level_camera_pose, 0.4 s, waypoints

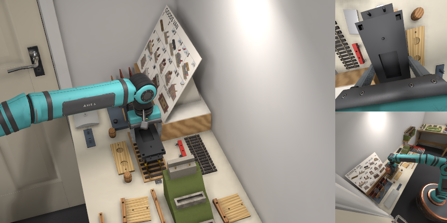R -123 1147 1172, 0 100 1, -96 0 -29, 86. Base. Camera 1243, -3 66 75, 100 4 0
R469787543500600501404500471086 B500500500

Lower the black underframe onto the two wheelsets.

R469789543500600501404500471076
